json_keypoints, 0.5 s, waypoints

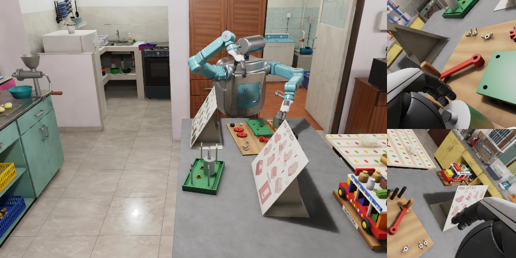R 490 -332 408, 0 0 -100, 100 0 0, 96, tips 15 -12 123, 21 106 124, 4 106 125. L 621 -70 99, 0 0 -100, -67 74 0, 71, tips 15 -4 124, 24 -90 125, 6 -90 125. Base. Camera 2007 -1343 854, -83 39 -41, 43 90 -1
{"right": {"points": [490.1, -332.1, 527.5, 432.5, -332.1, 407.4, 548.5, -332.1, 407.7], "thumb": [15.1, -12.1, 123.1], "index": [21.2, 105.7, 124.2], "middle": [4.1, 106.4, 125.3]}, "left": {"points": [622.0, -69.9, 218.7, 590.8, -35.7, 98.9, 652.1, -103.6, 98.5], "thumb": [14.6, -3.6, 124.4], "index": [24.1, -89.9, 125.5], "middle": [6.4, -90.2, 125.1]}, "base": [0.0, 0.0, 0.000]}

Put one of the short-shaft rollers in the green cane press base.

{"right": {"thumb": [15.0, -12.0, 123.1], "index": [21.2, 105.6, 124.3], "middle": [4.0, 106.3, 125.3]}, "left": {"points": [622.1, -69.8, 218.3, 595.5, -40.9, 98.5, 647.6, -98.4, 98.2], "thumb": [15.1, -11.7, 124.4], "index": [24.1, -81.4, 125.5], "middle": [6.3, -81.8, 125.1]}, "base": [-0.1, -0.1, 0.000]}
